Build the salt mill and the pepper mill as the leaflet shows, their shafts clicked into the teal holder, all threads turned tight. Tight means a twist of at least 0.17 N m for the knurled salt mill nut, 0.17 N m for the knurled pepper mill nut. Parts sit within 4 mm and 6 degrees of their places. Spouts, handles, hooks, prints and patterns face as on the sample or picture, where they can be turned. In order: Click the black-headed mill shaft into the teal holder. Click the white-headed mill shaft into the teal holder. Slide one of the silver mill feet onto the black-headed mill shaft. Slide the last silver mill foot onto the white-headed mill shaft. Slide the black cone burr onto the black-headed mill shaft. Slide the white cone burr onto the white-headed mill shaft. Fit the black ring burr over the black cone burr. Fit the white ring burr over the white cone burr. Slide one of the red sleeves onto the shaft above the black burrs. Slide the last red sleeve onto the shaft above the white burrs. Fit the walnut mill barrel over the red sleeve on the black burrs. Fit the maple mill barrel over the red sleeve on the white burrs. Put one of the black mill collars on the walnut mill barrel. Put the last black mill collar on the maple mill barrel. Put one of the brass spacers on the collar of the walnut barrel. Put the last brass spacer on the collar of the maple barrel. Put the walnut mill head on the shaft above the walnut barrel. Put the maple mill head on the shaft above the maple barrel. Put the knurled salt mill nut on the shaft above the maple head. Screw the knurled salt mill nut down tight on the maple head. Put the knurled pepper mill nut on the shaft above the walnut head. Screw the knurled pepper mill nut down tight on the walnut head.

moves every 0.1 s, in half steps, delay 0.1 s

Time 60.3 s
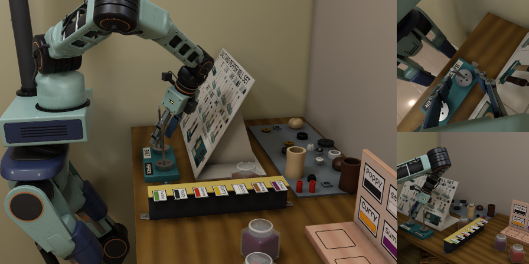C522 R471632580460588526552498586065e458529498

R498388502e456452500
R500394500500508502472e452452501
R504404499498520502500e445454498
R515422494498530500500
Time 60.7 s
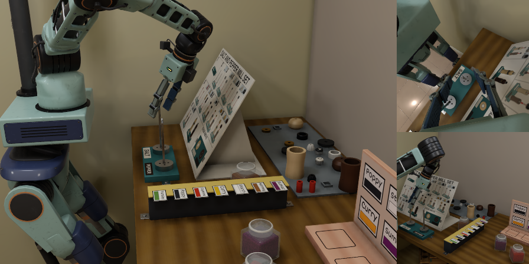C522 R471609581462588527555498583059e447518498

R533440489500536498500
R546454485500538498500
R550462483498538500500
R550466483498538500500
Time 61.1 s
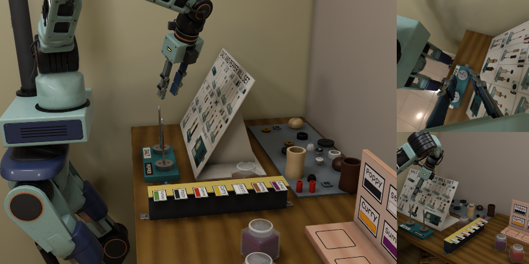C522 R479596578472589535575498566037e436510498

R548468483498538498500
R548470481498538498500
R546474483498540498500
R546476483496540499500
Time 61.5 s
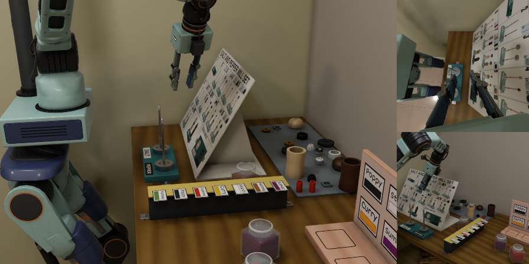C522 R491589573485590541592498538037e429504500

R546474483496538499500
R546476483498538498500
R544476484498538498500
R544476484496538499500
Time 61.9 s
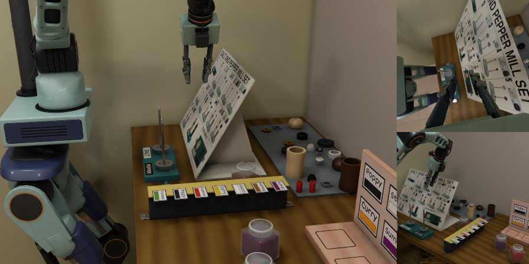C522 R501583569497591541599498510037e425499505

R544476484496540499500
R544478484496540499500
R542478484496538501500
R542480486496536501500
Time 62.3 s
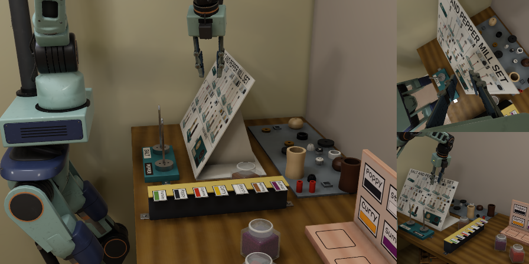C522 R509579566508592538599498484037e423494510

R544480484498538500500
R534484487498530500500
R515494492498516500500
R504500499500504498500
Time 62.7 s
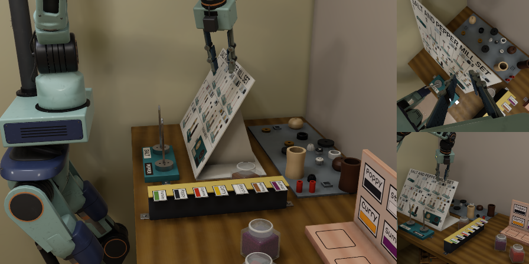C522 R517575563515593534592499461037e424490517

hold
hold
R517494493498516500500
R536486485496532503500
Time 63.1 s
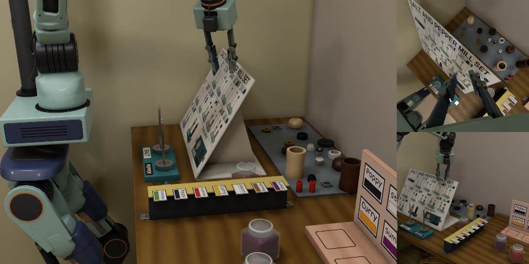C522 R517575563517593534591498460037e423489517

R544482482496538503500
R546484481498540500500
R544486482498540500500
R544488482496538501500
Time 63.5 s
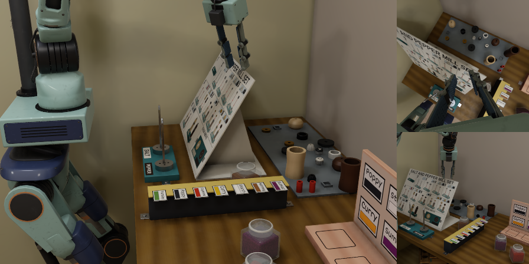C522 R527572559524594526576499435037e426487524

R546490481496538503500
R546492481498538502500
R546494481498540500500
R546496479498540500500
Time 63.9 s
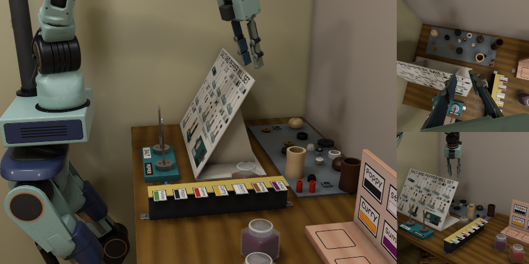C522 R537570555527595517554499416037e431486529

R546498479498538502500
R548504479498538502500
R546510479498538502500
R546512479500540502500
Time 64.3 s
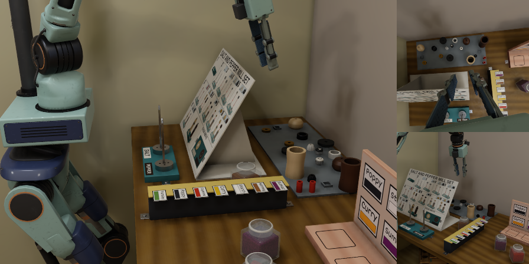C522 R547571550529595508528499404037e439488532

R545516477500540502500
R543520478498538502500
R542524480498538502500
R540528482500538502500
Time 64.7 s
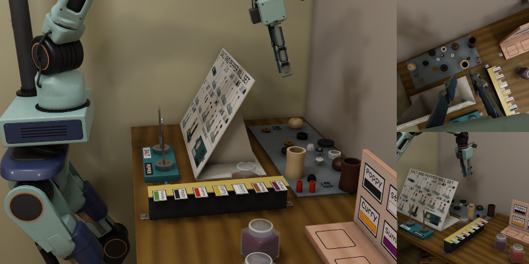C522 R556575546527596499499499400037e449493535

R542534480500538502500e547532503
R539536478500538502500
R539538478500538502500
R542540482502540500500
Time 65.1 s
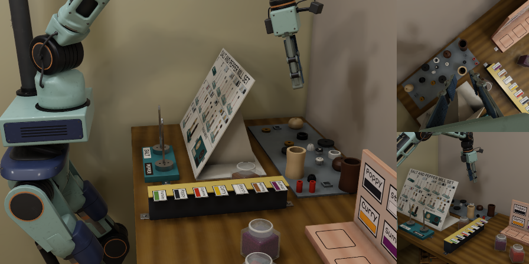C522 R565582541523597492470500404037e460500536

R540544480502540502500
R539546478500538502500
R536552481500538502500
R531556488502536500500
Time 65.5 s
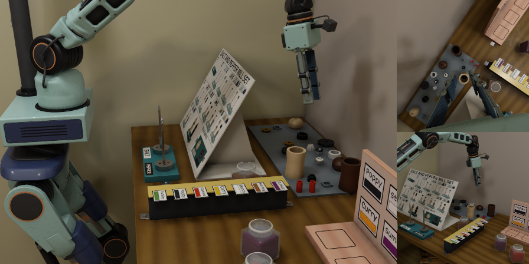C522 R573592537518597487444500417037e472510539

R519558491502526500500
R508550497500516500500
R500530500
R500508500
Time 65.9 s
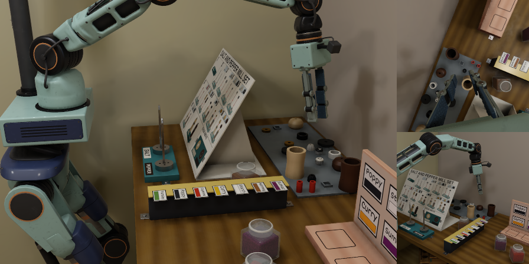C522 R577604535515598485430500428037e479520542

hold
hold
R500526502
R500550502
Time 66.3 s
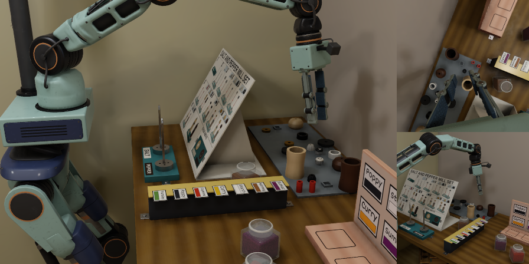C522 R577604535515598485430500428037e479519542

R502570502
R504574501e513530490
R502576502
R502576500
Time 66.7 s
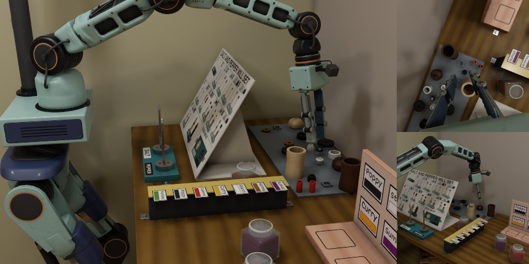C522 R577621536515598485430500428037e482526540

R500576500
R500576500
R500574498
R502566500
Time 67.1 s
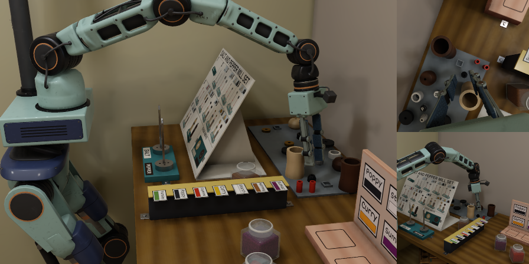C522 R577636535515598485430500428037e485531540

R502554500
R500540500
R500522500
R500506500
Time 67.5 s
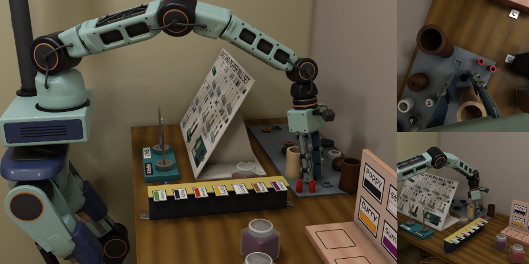C522 R577646535515598485430500428037e487538541

hold
R500500500500500500479
hold
hold
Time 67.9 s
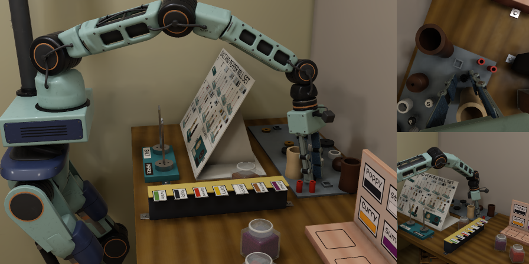C522 R577646535515598485430500428031e488538541

hold
hold
hold
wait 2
R500474500
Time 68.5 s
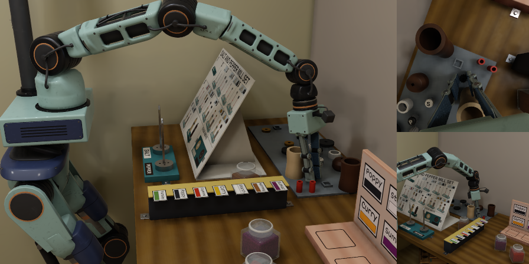C522 R577646535515598485430500428022e488538541

R498446500500498500500
R498416500500488500500e478454485
R496406501500478500500
R492402499500470502500
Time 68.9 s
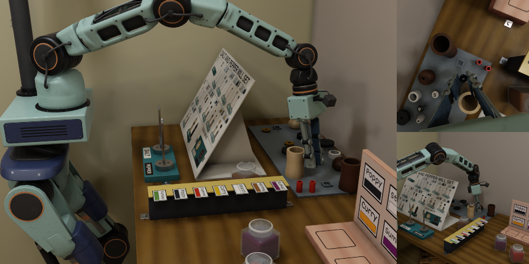C522 R577633536517598486435500424022e485532540

R488404504500466502500
R487408506500462502500
R482416505500462500500
R479422505500462500500
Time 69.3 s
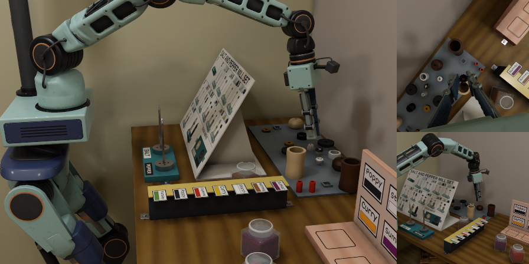C522 R574611536520598491460500408022e476517535

R475422506500462502500
R471426508500464502500e462464477
R467432509500464502500
R463434509500462500500
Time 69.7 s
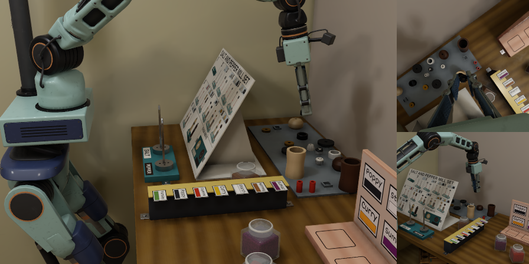C522 R569597538521598496484499401022e469510532

R463438511500462500500
R459440512500462502500
R455444512500464502500
R451450511500464502500
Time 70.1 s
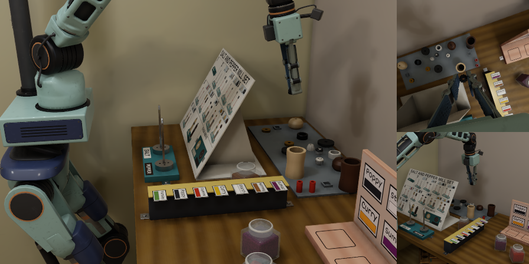C522 R560583540522598502512499401022e460502529

R447454512500462502500
R443462512500462502500
R441470512500464502500e452478487
R435476513500462502500e449478485
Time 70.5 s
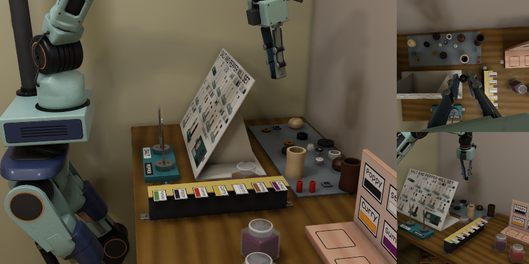C522 R549574543520598508539499408022e449495527

R433482512500462502500
R433490512500462502500
R431498510500462502500
R429504510500464502500
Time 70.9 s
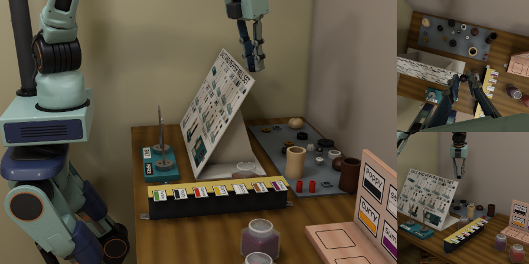C522 R534570545518598513563499423022e437490525

R429510510500462502500
R431516510500462502500e456492490
R430520508501462504500e458496488
R430522508501464504500e460496488
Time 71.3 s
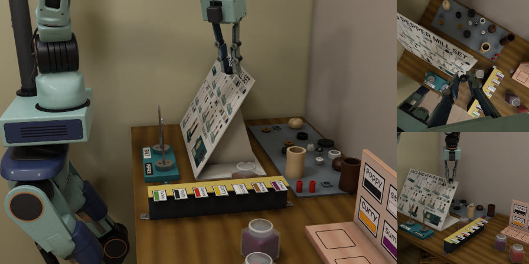C522 R519573548513598517582499443022e425486524

R431524510500464502500e460496488
R428528508500462502500e460500486
R426532509500462502500e461504481
R426534509500462502500e460508475
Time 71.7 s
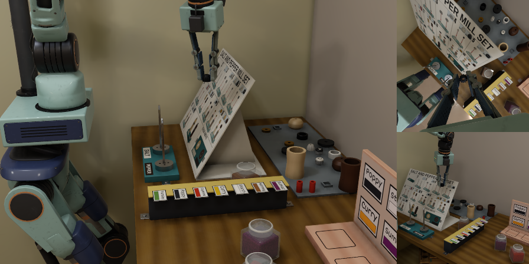C522 R503578550508598519595499468022e416485522

R424534509500462502500
R422536507500464502500
R422540507500464502500
R423548509500464502500
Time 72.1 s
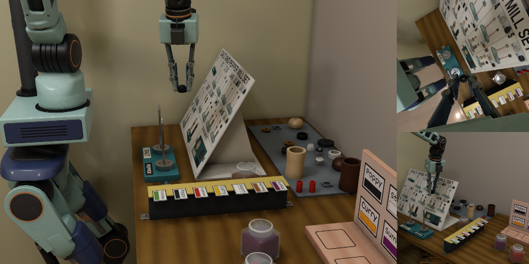C522 R487586552502598520600499496022e407487517

R428554508500466502500
R450558505500472502500
R478552501500482502500
R494532501
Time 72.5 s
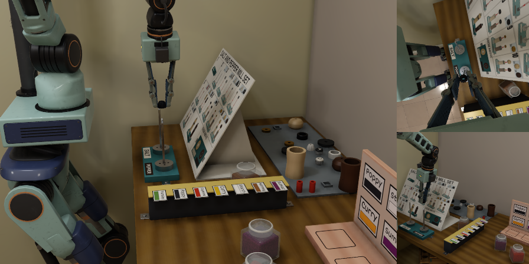C522 R474598553497598520598499519022e402491510

hold
hold
hold
R504508497502500500500
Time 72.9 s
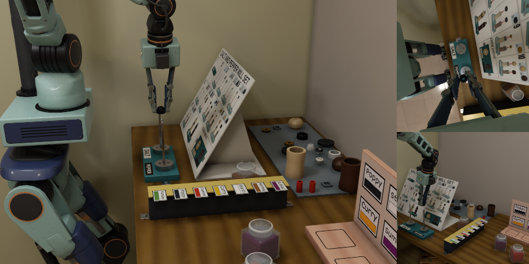C522 R474600553496598520598500520022e404492509

R503516495
R504526497502500498500
R502532500
R502536500
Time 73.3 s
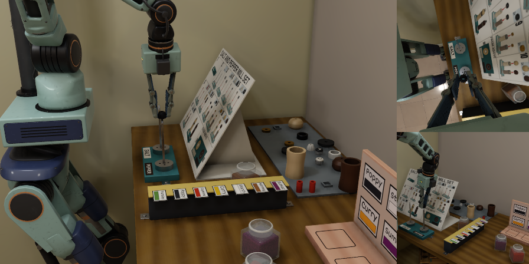C522 R474605553497598522598499520022e406493508

R502540498
R500562498
R502582498
R504592497
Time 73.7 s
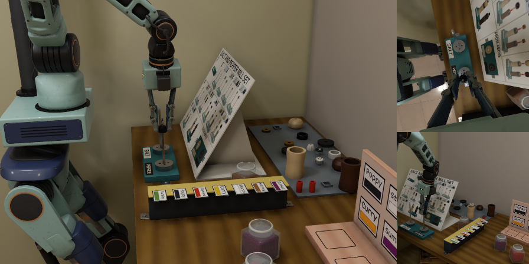C522 R474617553496598522598499520022e413495506

R502592498
R504576497
R503554495
R503534495
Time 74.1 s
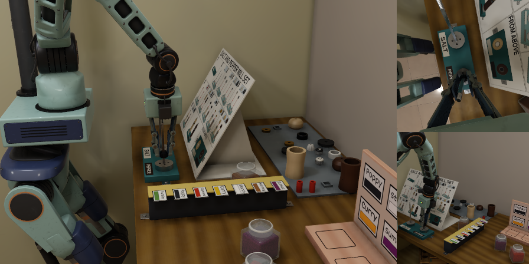C522 R474635553496597522598499520022e428501503

R503520495
hold
hold
R503500495498500498513
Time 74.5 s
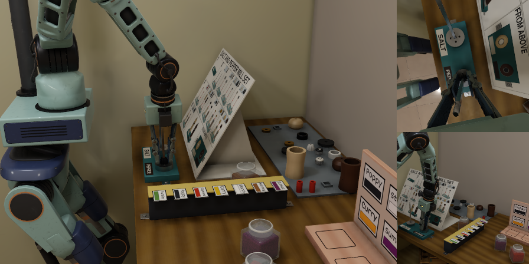C522 R474639553496597522598499520022e432503503

hold
R504500497500500500500
hold
R500496500
